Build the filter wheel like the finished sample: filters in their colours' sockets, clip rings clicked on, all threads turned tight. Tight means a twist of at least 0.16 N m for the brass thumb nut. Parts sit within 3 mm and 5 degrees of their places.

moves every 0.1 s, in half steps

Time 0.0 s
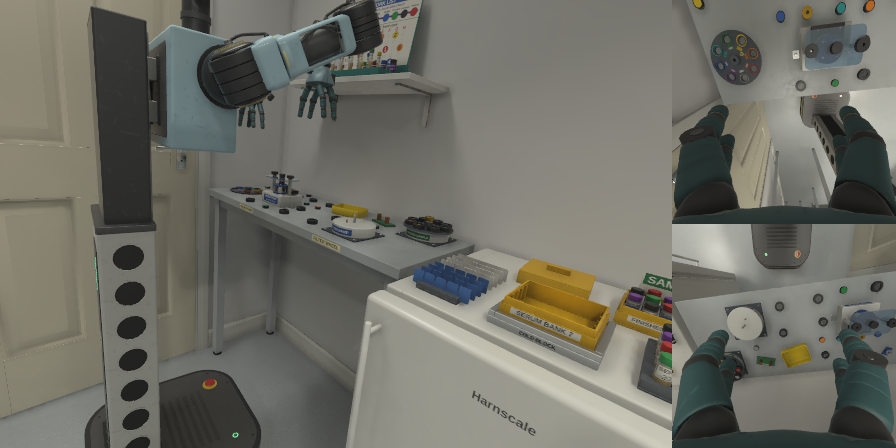C514 R485483519500600500440500580112t519434631i519566631m481566631r481434631e507442446 L418496591500600500560500420111t519566631i519434631m481434631r481566631e347451565

R500498496 L500498496
R500494496 L500494496
R500484496e500486502 L500484496e502484500
R500468496e500470502 L498468496e500468500
R500450496e498452502 L498450496e502452500
R500434496e496444502 L498434496e502440500
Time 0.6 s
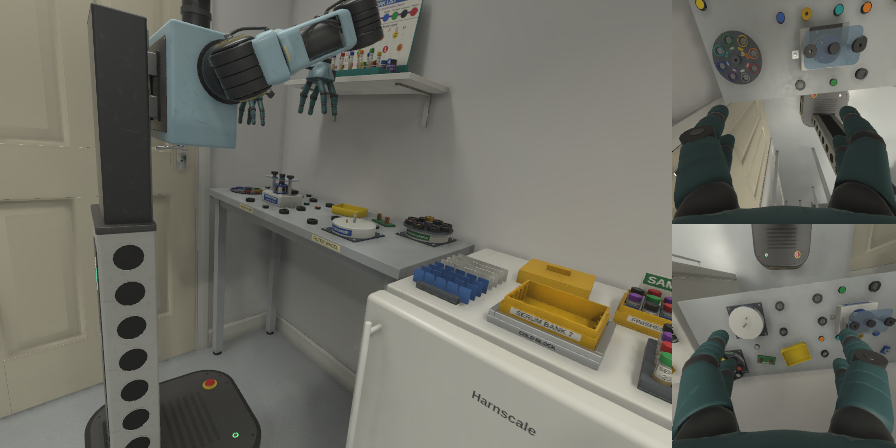C514 R485479519500600500440500580112t519434631i519566631m481566631r481434631e507438446 L418492591500600500560500420111t519566631i519434631m481434631r481566631e347448565

R500434496e496442502 L500432496e504438500
R498436496e498444504 L500436496e504440500
R498442496e500444502 L500440496e502442502
R500442498e500442502 L500440498e502440502
R500440498e500440502 L500438498e502438500
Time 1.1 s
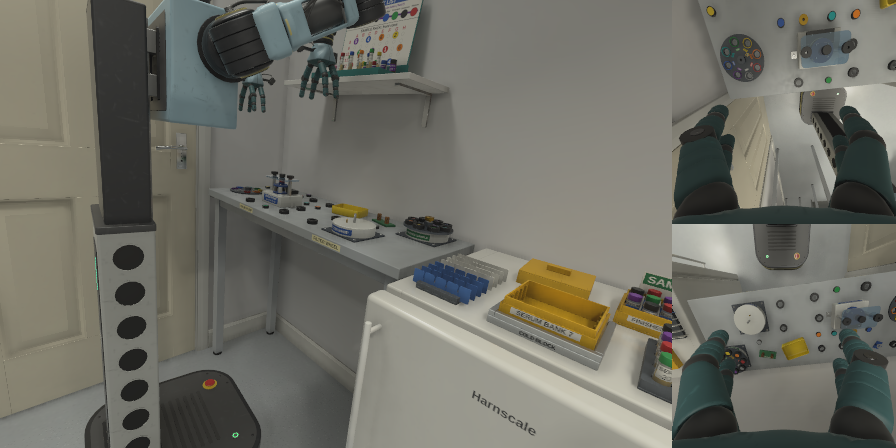C514 R485467519500600500440500580112t519434631i519566631m481566631r481434631e506427447 L418480591500600500560500420111t519566631i519434631m481434631r481566631e347436564

R500440496e500440502 L498438496e502438500
R500440496e500442502 L498440496e500440500
R500440496e500442502 L498440496e500440500
R500446496e502444502 L500446496e500444502
R500460496e502452502 L500458496e500454502
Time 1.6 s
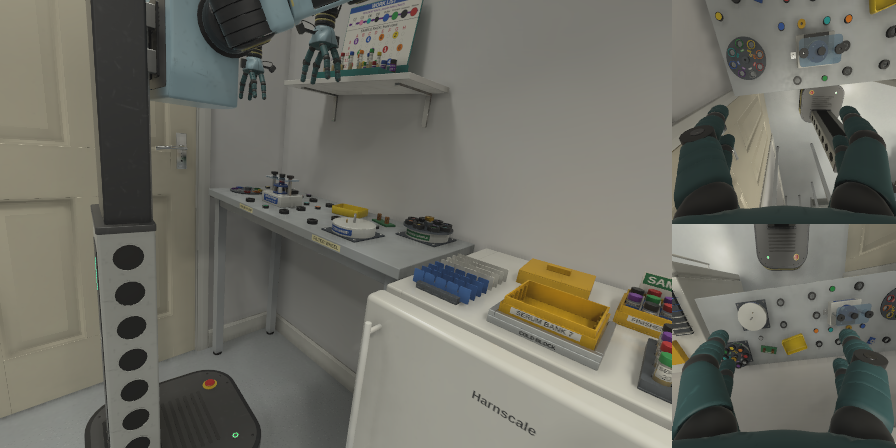C514 R485456519500600500440500580112t519434631i519566631m481566631r481434631e506416447 L418468591500600500560500420111t519566631i519434631m481434631r481566631e347425564

L500476496
R500490496
hold
hold
R494502495500496506500 L477500490499502510500
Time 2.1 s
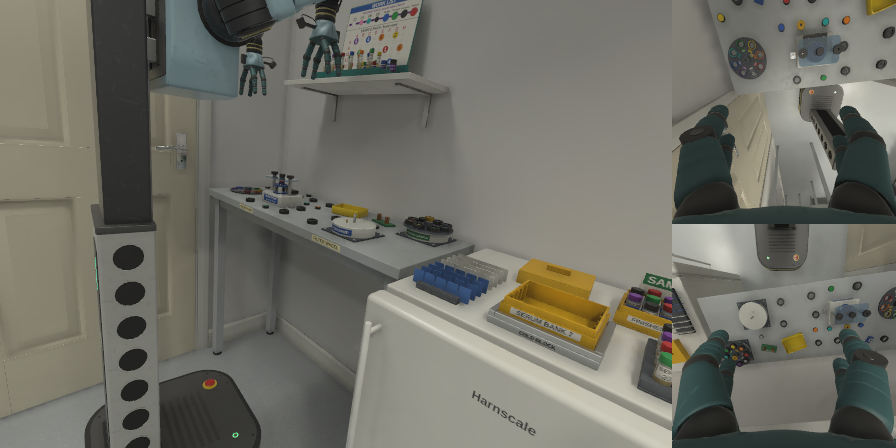C514 R485453519500600500440500580112t519434631i519566631m481566631r481434631e507412446 L418466591500600500560500420111t519566631i519434631m481434631r481566631e347421565

R487508491503490512500 L454502480494504521500
R481516488504482522500 L427508466486508531500e492466477
R477522486506476530500 L410512455479510538500e491442461
R478528482511472537500 L407516445469512537500e490438457
R480532480513472541500 L413520437460512529500e493448458
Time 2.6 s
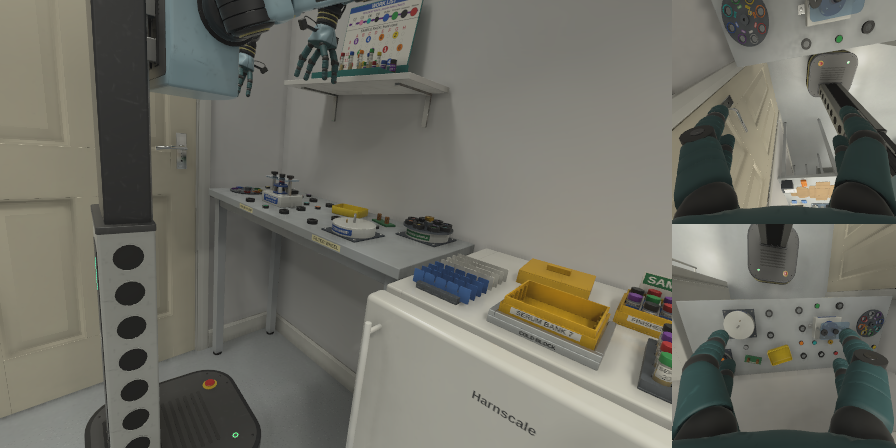C514 R481457517484599502431487571112t519434631i519566631m481566631r481434631e511417444 L404468584480597489555502416111t519566631i519434631m481434631r481566631e345415560

R486532477518472543500 L432526431451510514500e488476473
R490532479520474543500 L452532428444508501500e481500484
R496532476521476540500 L474536426440502483500
R500532474523480538500 L494538422437498469500
R506534469525482536500 L514534423436490455500
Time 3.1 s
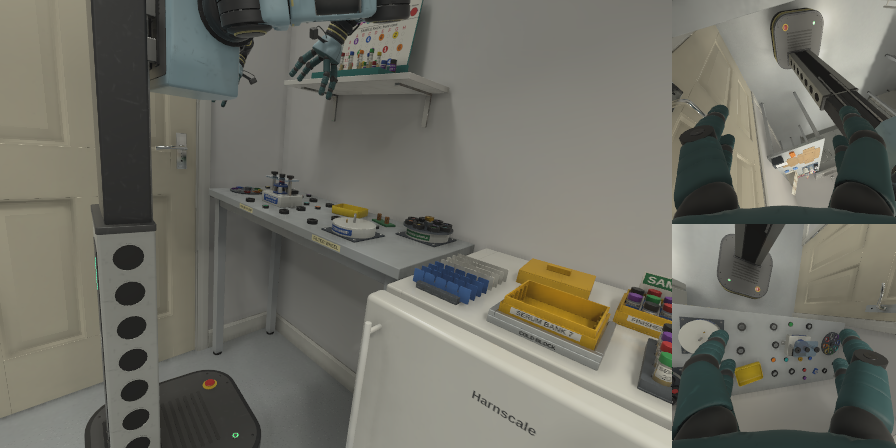C514 R479463514457590511428459556112t519434631i519566631m481566631r481434631e519429436 L397475570484588455550468420111t519566631i519434631m481434631r481566631e341415556

R511536467529484534500 L530528425437482445500
R515538463531486532500 L545520436443472436500
R519540460530488528500 L556512447450460432500
R524544456530492522500 L564504467458448427500
R528548454532494517500e505552411 L567496485464438429500e476512474
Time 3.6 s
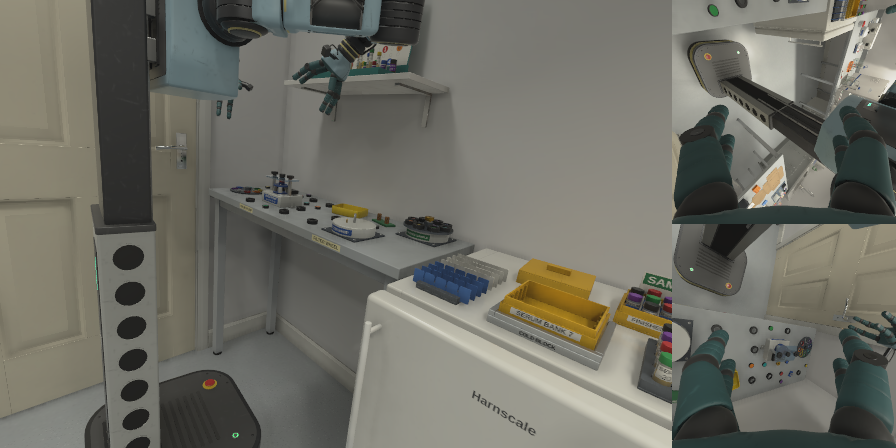C514 R482471507440576523434436539112t519434631i519566631m481566631r481434631e523443421 L407478559530563429541424450111t519566631i519434631m481434631r481566631e334420552

R532554449531498514500 L569492510472426430500e465510459
R536558445531500508500 L567490531479416438500
R541564438528504502500 L561492557484404447500
R545566434526506496500 L550496576484398457500
R548570428523510490500 L536508595484392471500
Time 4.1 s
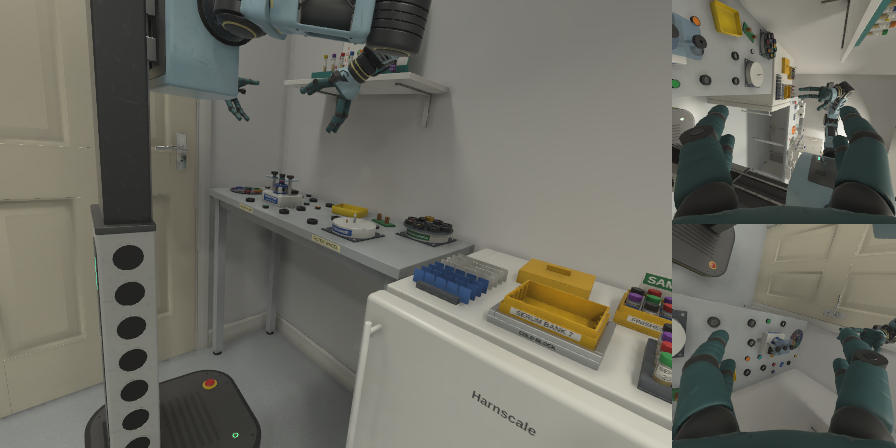C514 R490482497437568538437427526112t519434631i519566631m481566631r481434631e521451402 L421476568584532456526405482111t519566631i519434631m481434631r481566631e328422544

R552574422519510486500 L521520607481390484500
R553574415516512481500 L501536614476390496500
R555574409512512477500 L485548614470390506500
R554572403508512471500 L469562607465394517500
R554572399504512470500 L454574596460396523500
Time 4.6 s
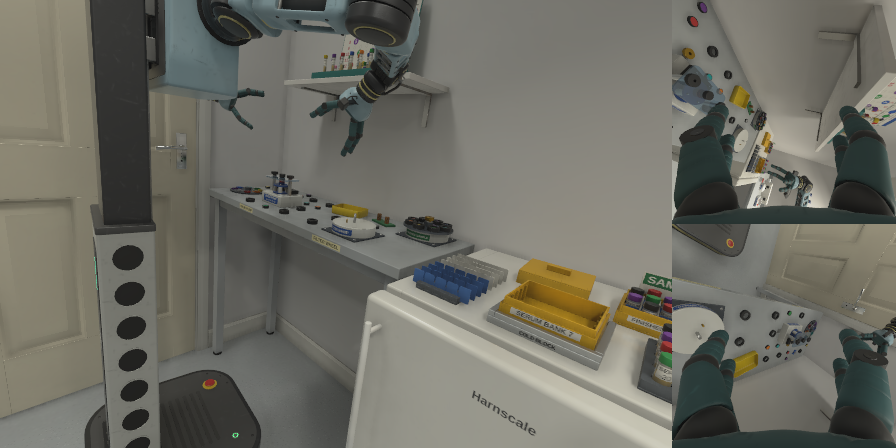C514 R500497481451571550429434524112t519434631i519566631m481566631r481434631e512452381 L421483591594529516526405518111t519566631i519434631m481434631r481566631e322427537

R552568393499510468500 L440580581454402528500
R549564390495508466500 L433584566450406530500
R545558386491506465500 L427582546446410530500
R543554382487506465500 L426578530446414530500
R538548380485504465500e429468440 L427572512446420528500
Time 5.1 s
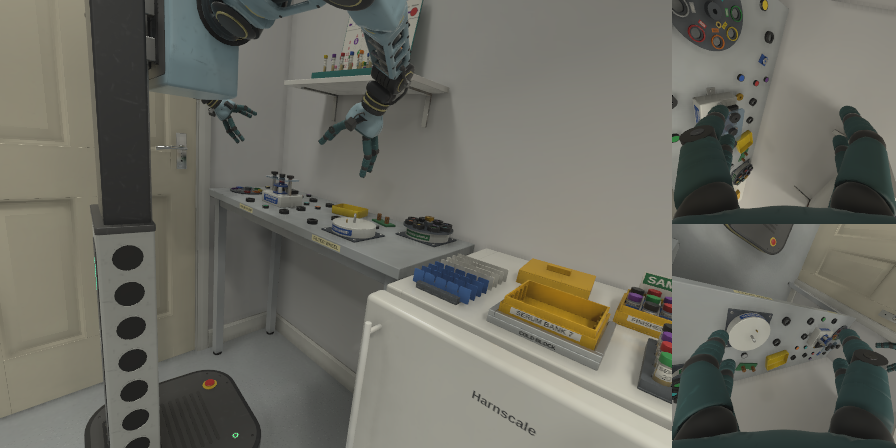C514 R509508462469581550419450530112t519434631i519566631m481566631r481434631e499446365 L410498602568554549520421559111t519566631i519434631m481434631r481566631e321430534

R536542379481502465500e425466446 L434566497446426526500
R534538377477502466500 L444560478444430525500
R532534375475500468500 L457558461442436523500
R532530373471500468500 L471554440440442521500e515498537
R530524371469500470500 L484552421437450519500
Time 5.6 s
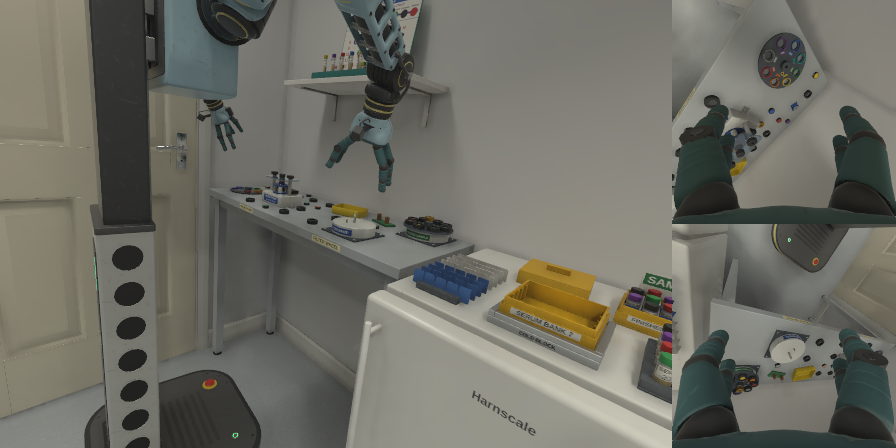C514 R517517435490592537410476536112t519434631i519566631m481566631r481434631e485439356 L398512597532583545494454589111t519566631i519434631m481434631r481566631e323428539

R528520373468500471500 L494546404433458517500
R524514380468500475500 L501540394433466515500
R520508398472500478500 L506528399439476513500
R516504420477500484500 L507518413451484512500
R510502451 L505508441467492509500
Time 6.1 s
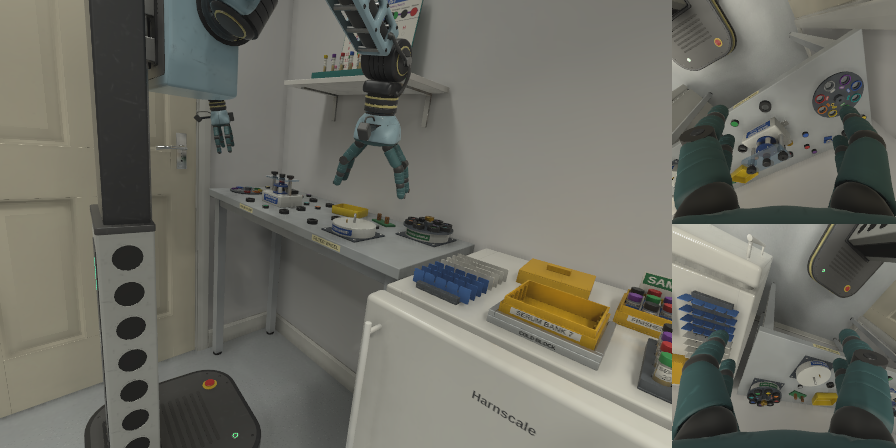C514 R521519415505598519408497539112t519434631i519566631m481566631r481434631e473433353 L398519578517598514478490597111t519566631i519434631m481434631r481566631e326429545

R506502473490500495500
hold
hold
hold
hold
B503499501
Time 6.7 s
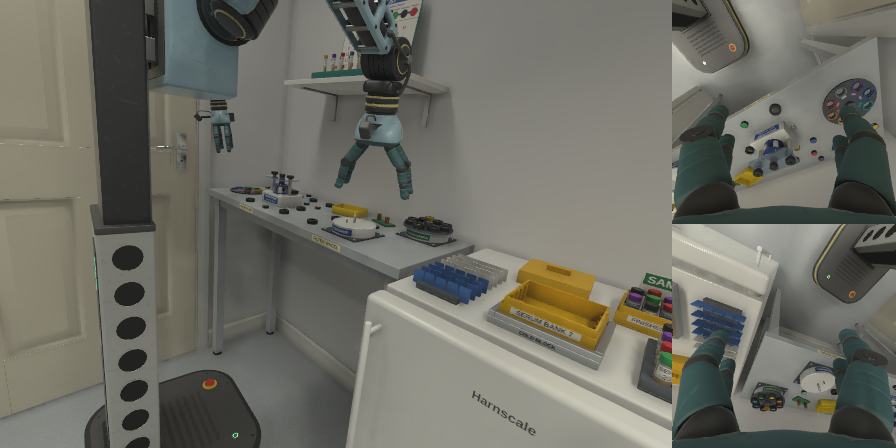C514 R522519412506599516408499539112t519434631i519566631m481566631r481434631e473432353 L398519575515598509478495597111t519566631i519434631m481434631r481566631e327429547

B512495504
B524489508
R508502503 B537483512
B547478515
B555475518
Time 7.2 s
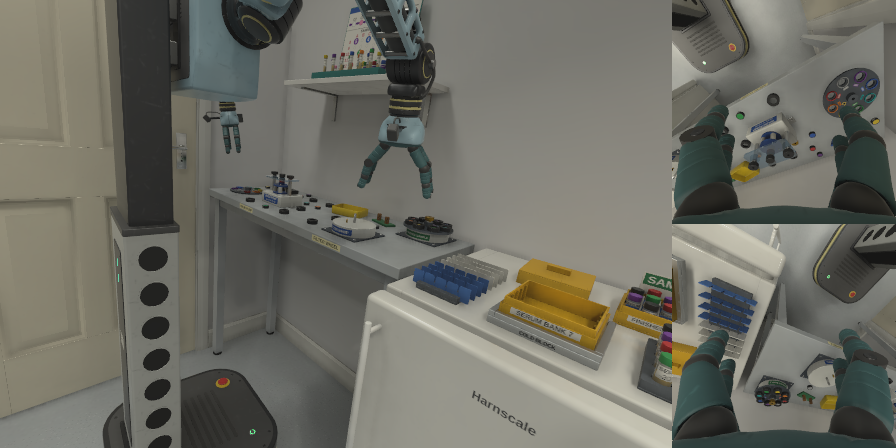C514 R537519420506598516407500536112t519434631i519566631m481566631r481434631e491432358 L408519578515598509474495597111t519566631i519434631m481434631r481566631e339430548

B558474519
B558475519
B554476517
B547479515
B537483512
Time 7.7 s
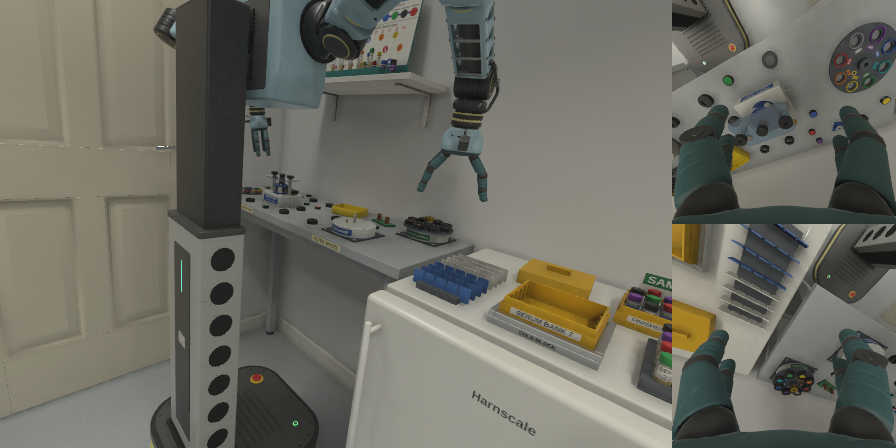C514 R571519436504599516405499530112t519434631i519566631m481566631r481434631e527432371 L433519586514598510468495595111t519566631i519434631m481434631r481566631e363429551

B525489508
B512494504
hold
hold
hold
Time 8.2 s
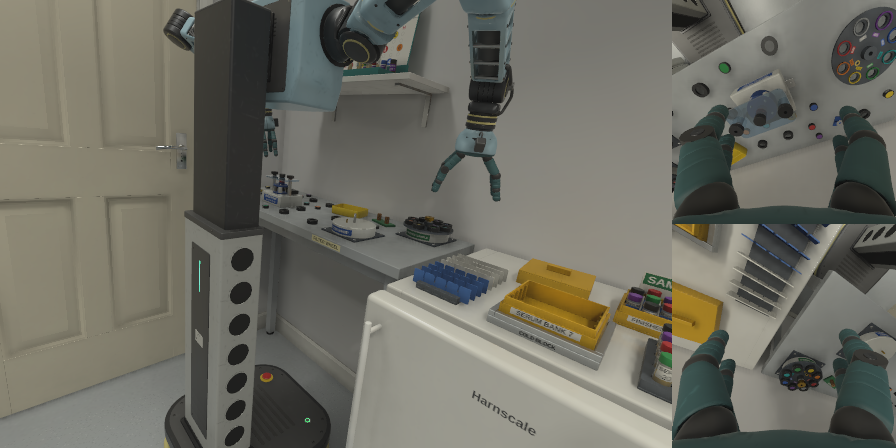C514 R578519439504598517404499528112t519434631i519566631m481566631r481434631e535431375 L437519587514598510467495594111t519566631i519434631m481434631r481566631e369429551

hold
hold
hold
hold
hold
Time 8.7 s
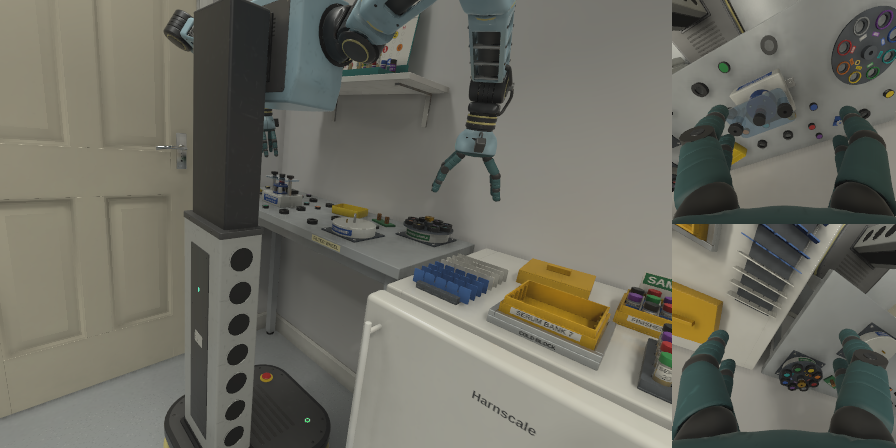C514 R578519440504599517404499528112t519434631i519566631m481566631r481434631e536432375 L437519588514598510467495594111t519566631i519434631m481434631r481566631e369429551

hold
hold
hold
hold
hold
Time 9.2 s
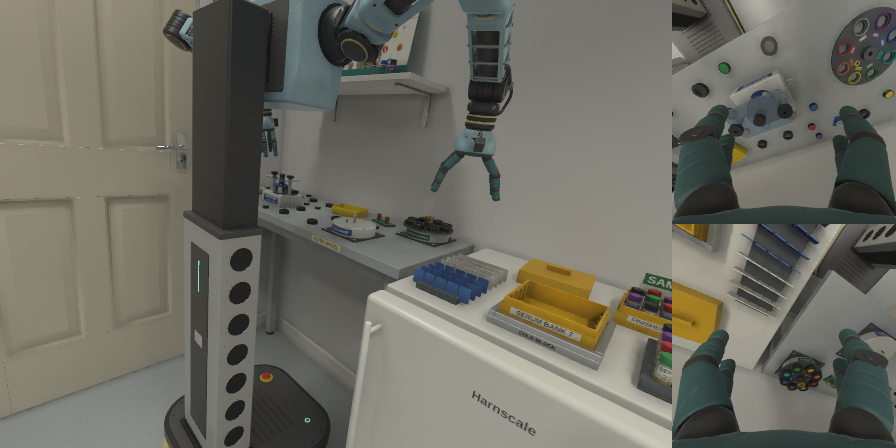C514 R578519440504599517404499528112t519434631i519566631m481566631r481434631e536432375 L437519588514598510467495594111t519566631i519434631m481434631r481566631e369429551

hold
hold
hold
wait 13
L491500515500494500500t500497500i500504500m500504500r500496500
L481502534500484502500t500488500i500512500m500512500r500488500
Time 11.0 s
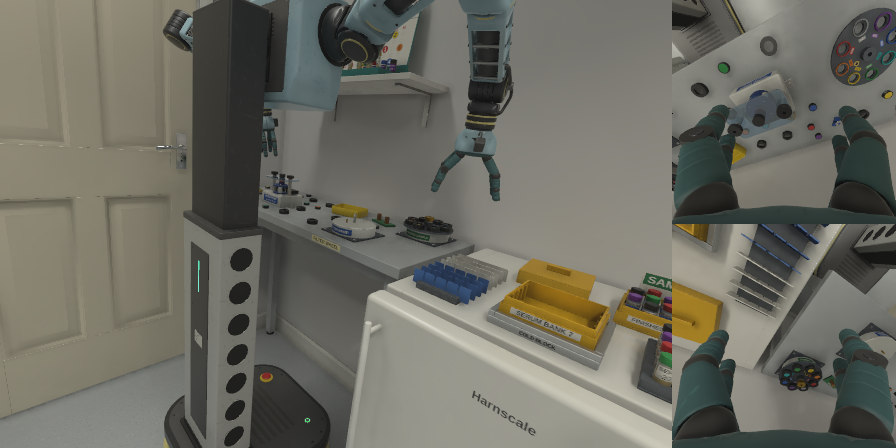C514 R578519440504599517404499528112t519434631i519566631m481566631r481434631e536432375 L437519588514598510466495594111t519564631i519436631m481436631r481564631e369429551

L465512561498468502500t500488500i500512500m500512500r500488500
L453524582496452502500t500489500i500511500m500511500r500489500
L440540601494432504500t500489500i500511500m500511500r500489500
L433554610494416504500t500489497i500511498m500511498r500489498
L433564610494404504500t500489492i500511494m500511494r500489494
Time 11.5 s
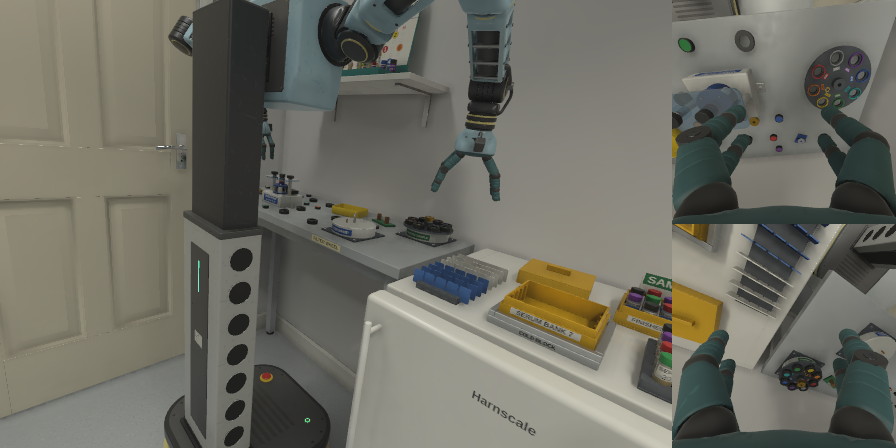C514 R578519440504598517404499528112t519434631i519566631m481566631r481434631e535432375 L427526605508599511433497574074t519544630i519454631m481454631r481546631e371432557

L434572604492394505500t500485485i500512487m500512487r500488487
L439578591492390505500t500485484i500516483m500516483r500484483
L444580579492386503500t500488487i500514485m500514485r500486485
L451582566492386501500t500492491i500510489m500510489r500490489
L456582556492384501500t500492495i500508493m500508493r500492493
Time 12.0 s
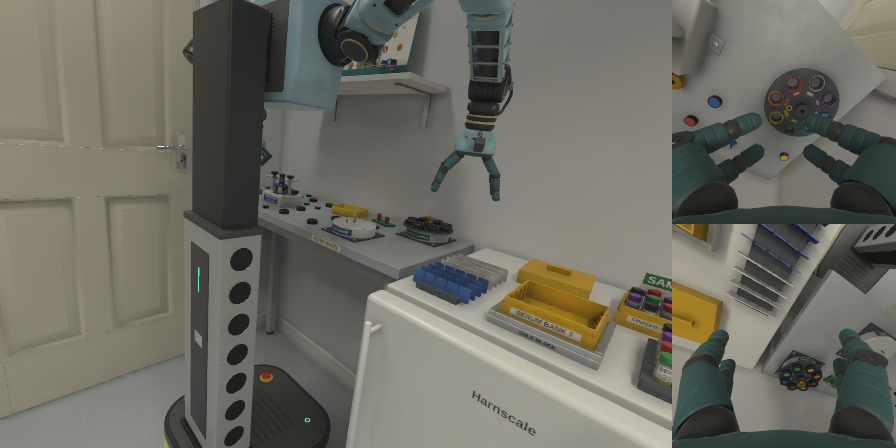C514 R578519440504599517404499528112t519434631i519566631m481566631r481434631e535432375 L416541622499600506401499511036t519525610i519473612m481473612r481527612e378440568

L462582547494384498500t500491498i500508496m500508496r500492496
L465582541494386498500t500496499i500509498m500509498r500491498
L471578532496392496500t500495500i500506499m500506499r500494499
L476572526498400496500i500505500m500505500r500495500
L481564518498416496500t500495497i500506496m500506496r500494496
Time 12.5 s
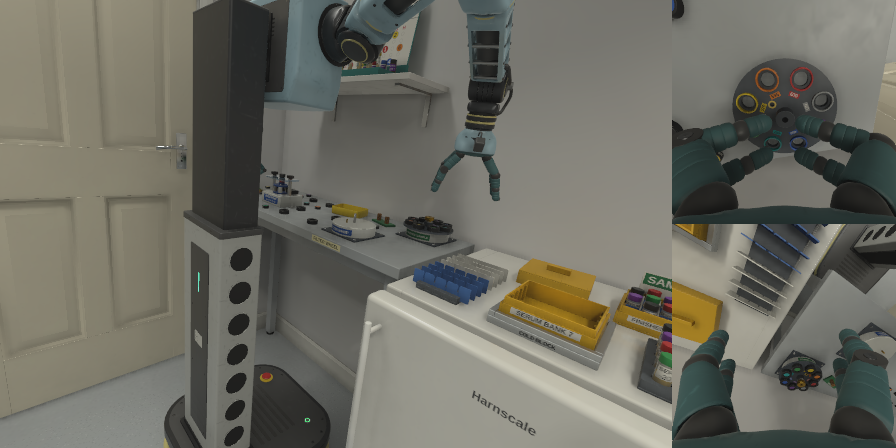C514 R578519440504599517404499528112t519434631i519566631m481566631r481434631e535432375 L410556629498600501418499442018t519517609i519482609m481482609r481518609e386450576

L487554513500432496500t500499500i500501500m500501500r500499500
L491542509500454498500t500495497i500508495m500508495r500492495
L495530506500470498500t500501502i500499502m500499502r500501502
L496518502t500501501
hold
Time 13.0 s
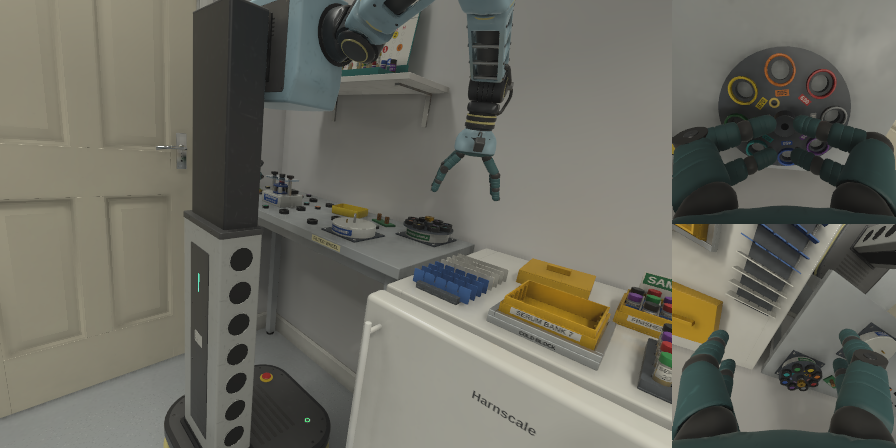C514 R578519440504599517404499528112t519434631i519566631m481566631r481434631e536432375 L409563631500600499437499423014t519515609i519485609m481485609r481515609e390455579

L500504498502498500500
hold
hold
L498498498
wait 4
L500498496
hold
hold
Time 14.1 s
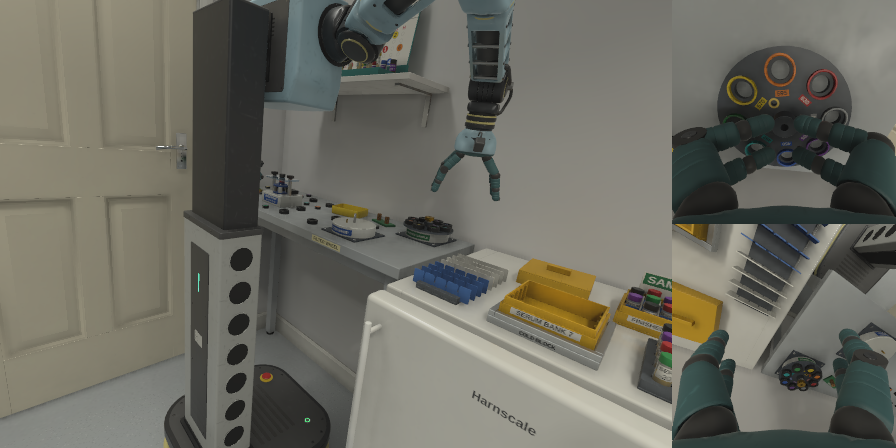C514 R578519440504599517404499528112t519434631i519566631m481566631r481434631e536432375 L408564631500600500437500422016t519516609i519484609m481484609r481516609e390455579

L500498498
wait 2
L500506498
L500514498
L500524498
L498528498
L498528498
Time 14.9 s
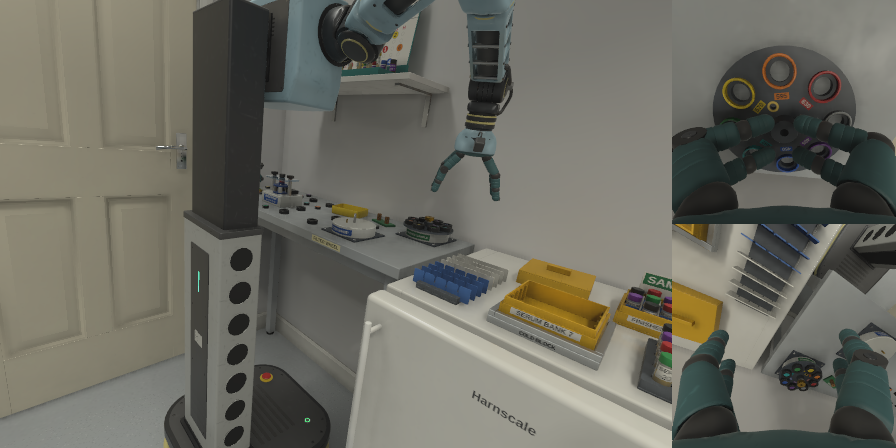C514 R578519440504599517404499528112t519434631i519566631m481566631r481434631e536432375 L408566631500600500437500422016t519516609i519484609m481484609r481516609e392457579

L500524498
hold
hold
hold
hold
Lt500495501i500505500m500505500r500495500
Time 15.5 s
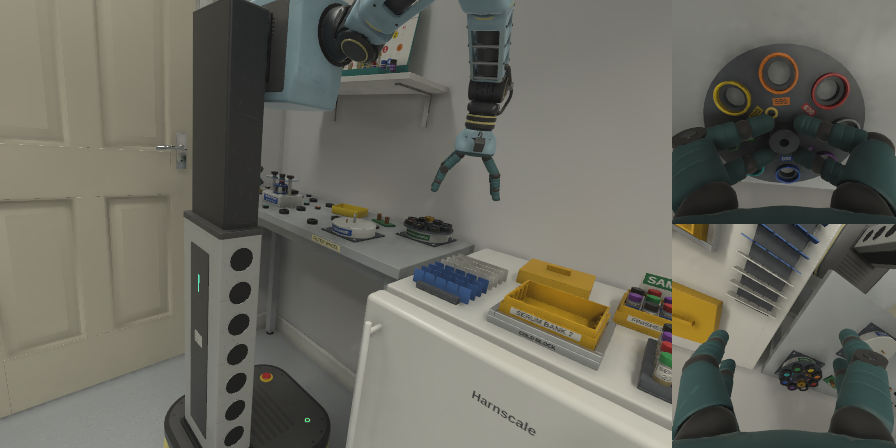C514 R578519440504599517404499528112t519434631i519566631m481566631r481434631e536432375 L409570631500600500437500422016t519516609i519484609m481484609r481516609e393459580

hold
Lt500495500i500505500m500505500r500495500
Lt500494500i500505500m500505500r500495500
Lt500494500i500505500m500505500r500495500
Lt500495500i500505500m500505500r500495500
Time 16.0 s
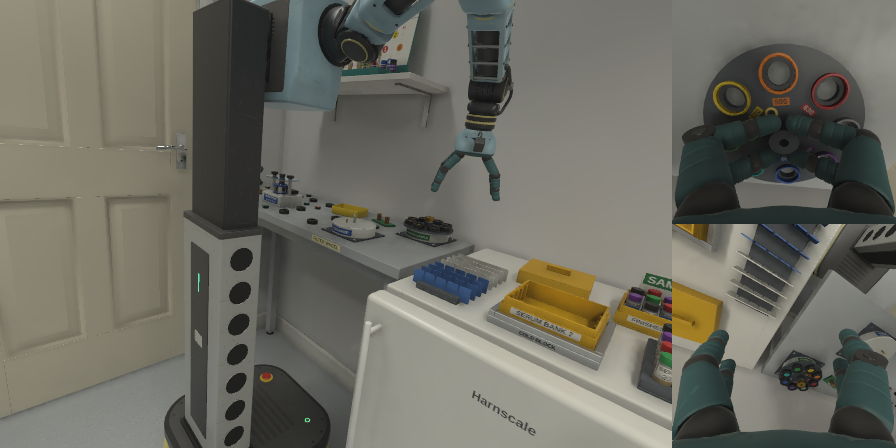C514 R578519440504599517404499528112t519434631i519566631m481566631r481434631e536432375 L409570631500600500437500422001t519508610i519490610m481491609r481510610e393459580

Lt500496499i500500499m500505499r500500499
Lt500497496i500505495m500505495r500495495
Lt500493493i500511490m500510490r500489490
hold
Li500510493m500509493r500490493
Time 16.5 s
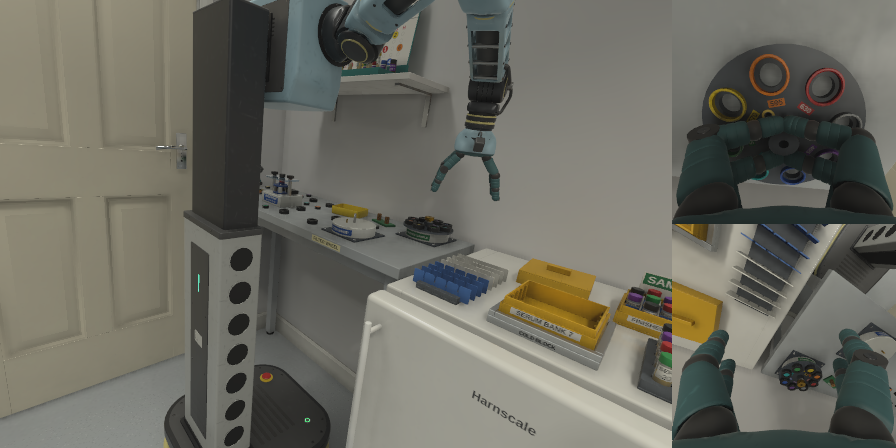C514 R578519440504599517404499528112t519434631i519566631m481566631r481434631e536432375 L408570631500600500437500422000t519505608i519494607m481495607r481505606e393459580

L500488498r500493495
L500476498t500494496r500494496
L502452500500502500500
L506430500500506500500
L520404502500514500500i500510493m500507494r500493495
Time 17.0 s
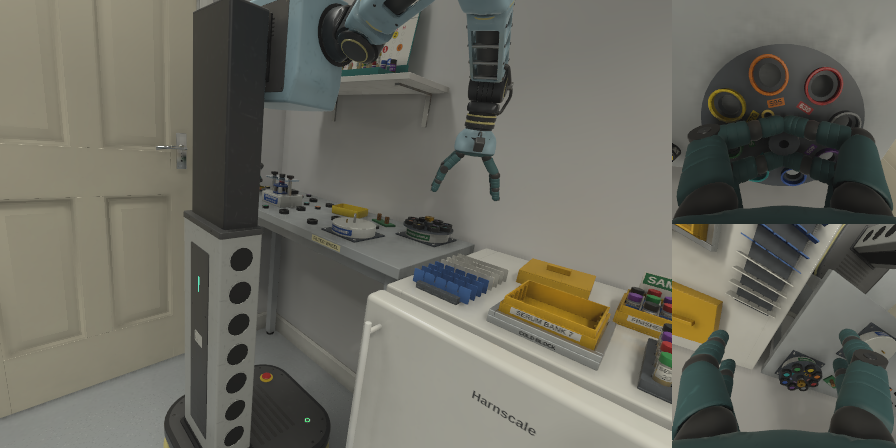C514 R578519440504599517404499528112t519434631i519566631m481566631r481434631e536432375 L409565631500600500436500423000t519505608i519494607m481496606r481503606e391456579

L536390503502526502500t500493494i500511491m500509493r500492494
L567388505504550504500t500492493i500513490m500510492r500491493
L597400504506574505500t500492494m500511491r500490492
L625426502506594505500
L640454495506608503500i500511491
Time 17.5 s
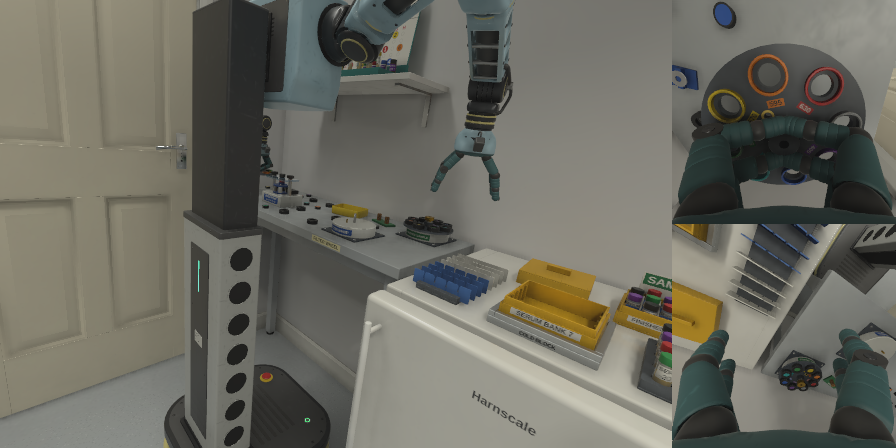C514 R578519440504599517404499528112t519434631i519566631m481566631r481434631e536432375 L422546632498600503414500449000t519503607i519496606m481497607r481503606e387449577

L649482486506614502500t500492494m500511491
L653502476506616500500r500489492e551526534
L651514462504616500500
L649520452504612500500i500512490r500489491
L646524440502606500500i500511491r500490492
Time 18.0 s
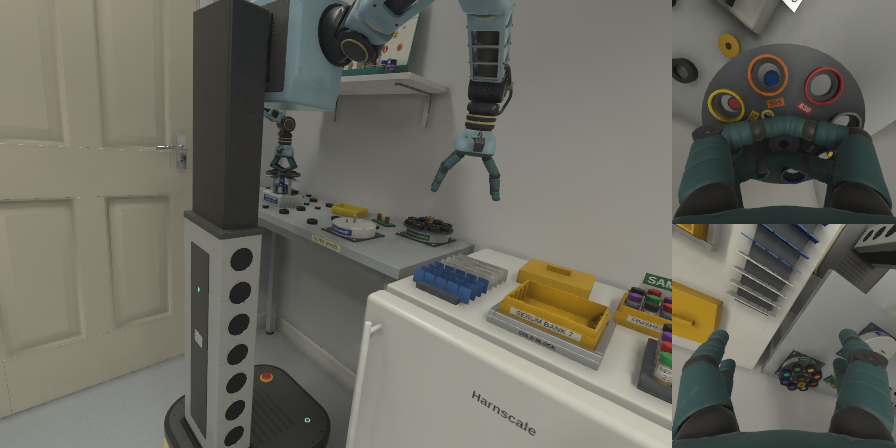C514 R578519440504599516404499528112t519434631i519566631m481566631r481434631e536432375 L448546628501600506401500515000t519503608i519496607m481497607r481503607e396455583

L641528430500600498500t500492494m500511491
L636528421500594498500
L631526411498588500500t500493495i500510492m500510492r500491493
L627524403498582500500t500494495i500509493m500509493
L620522394498576502500t500491492i500513489m500512489r500489490
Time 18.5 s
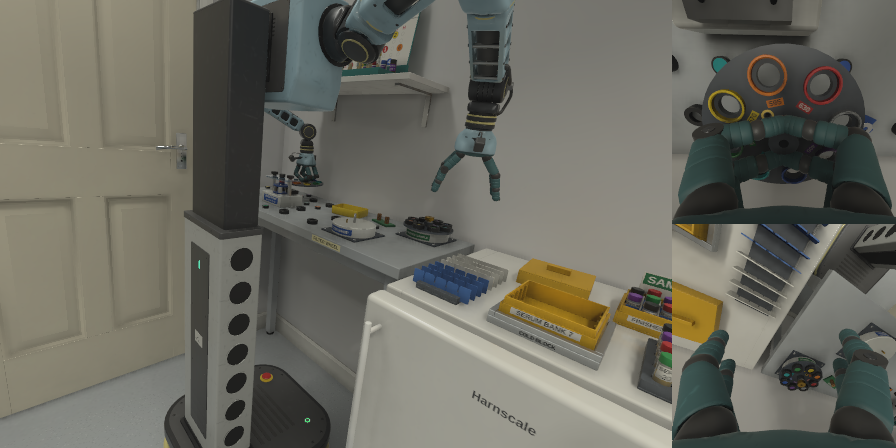C514 R578519440504599517404499528112t519434631i519566631m481566631r481434631e535432375 L477552612504600504434500575000t519503608i519496607m481497608r481503607e410462587

L613518388498570502500t500494495i500509493m500509493r500492494e585530511
L609514383498562502500e587526507
L602508377498556502500e589524503
L598506372498550502500i500508494e590528497
L591502366498546502500t500495496m500508494e592526493
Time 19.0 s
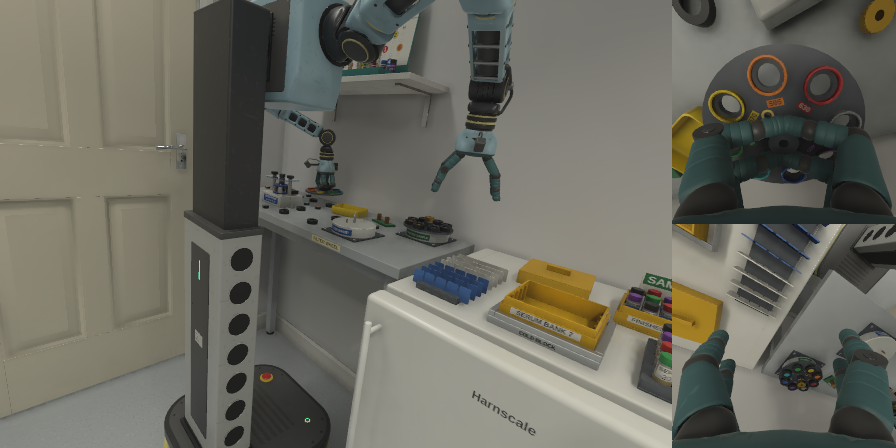C514 R578519440504599517404499528112t519434631i519566631m481566631r481434631e535431375 L498555590503600501471500596000t519503608i519496607m481497608r481503607e427468588

L587498364498542502500r500493495
L581494361500538502500
L575492357500534502500
L570488354500528502500
L564486354500524502500i500507495m500507494
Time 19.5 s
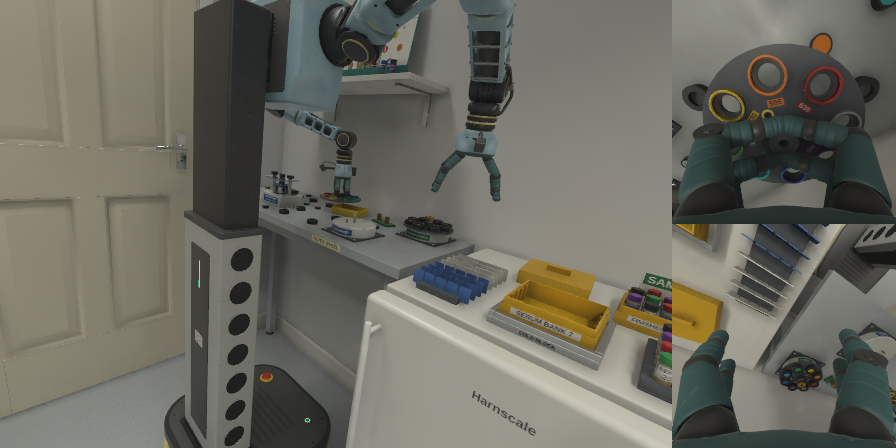C514 R578519440504599517404499528112t519434631i519566631m481566631r481434631e535432375 L514555563501600501496500600000t519503608i519496608m481497608r481503607e445473585

L559484359498522502500
L551484365498518502500e589512457
L540484378498514500500r500494495
L531484393500512500500
L523486414
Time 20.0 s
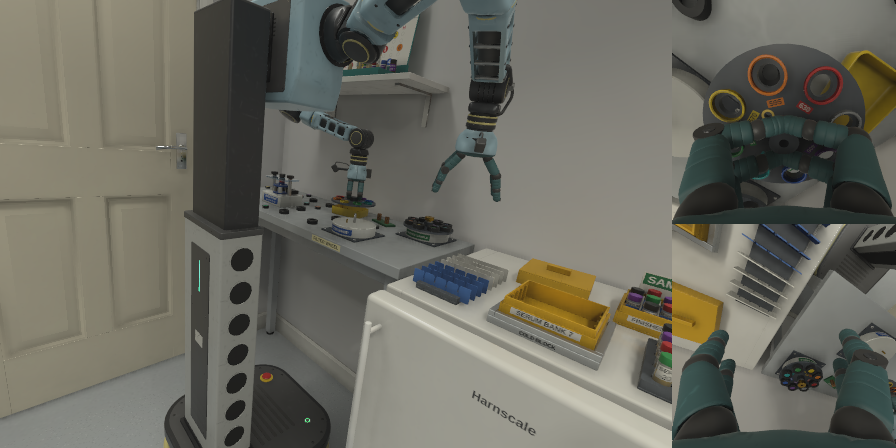C514 R578519440504599517404499528112t519434631i519566631m481566631r481434631e535432375 L524552538500600500508500600000t519503608i519496608m481497608r481503607e461476576

L518488430500506500500
L512494451
L507496467
L503498482498502500500
hold
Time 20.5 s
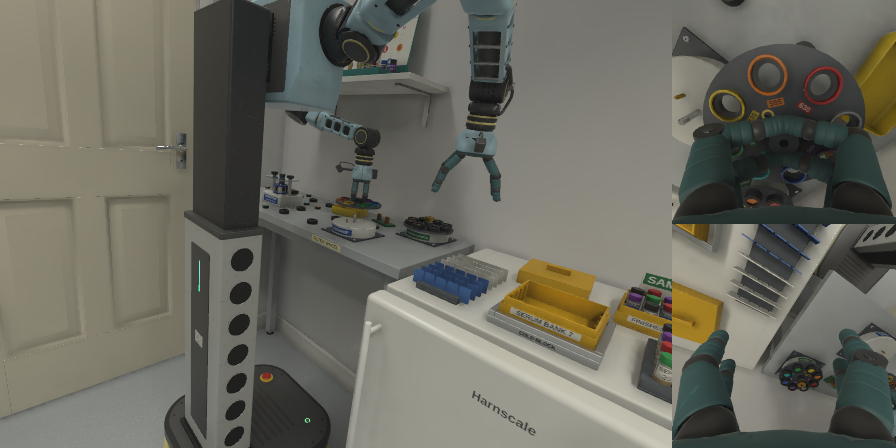C514 R578519440504599517404499528112t519434631i519566631m481566631r481434631e535432375 L527551528500600500511500599000t519503608i519496608m481497608r481503607e467477572

hold
hold
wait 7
L494498500
hold
hold
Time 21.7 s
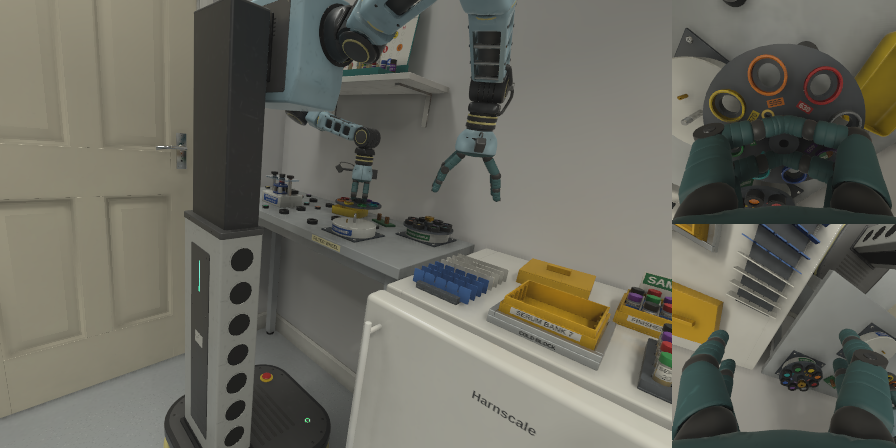C514 R578519440504599517404499528112t519434631i519566631m481566631r481434631e535432375 L527552528500600500511500599000t519503608i519496608m481497608r481503607e467477572

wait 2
L495496490500502498500
L494496476500504500500
L492498452500508500500
L488498431500510500500
L486500407500512500500
